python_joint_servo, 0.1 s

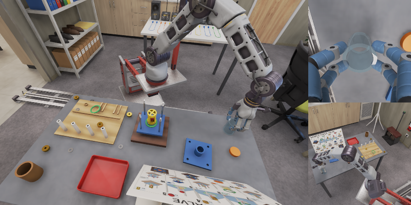R joints -14 33 93 0 54 49, 888 143 865, 0 -1 -100, 82 -57 0, 40, tips 18 -28 146, 18 28 146, -18 28 146, -18 -28 146. Torso joints 291. Base. Camera 1062 -397 1422, -60 31 -73, 43 90 4
arm.servo_j([-0.246, 0.575, 1.628, -0.007, 0.939, 0.855])
arm.gripper.move(0.040)
arm.move_thumb(0.018, -0.028, 0.146)
arm.move_index(0.018, 0.028, 0.146)
arm.move_middle(-0.018, 0.028, 0.146)
arm.move_ring(-0.018, -0.028, 0.146)
torso.move(0.291)
base.move(0.000, 0.000, 0.000)

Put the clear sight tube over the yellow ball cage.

arm.gripper.move(0.024)
arm.move_thumb(0.018, -0.018, 0.144)
arm.move_index(0.018, 0.013, 0.142)
arm.move_middle(-0.018, 0.012, 0.142)
arm.move_ring(-0.018, -0.012, 0.142)
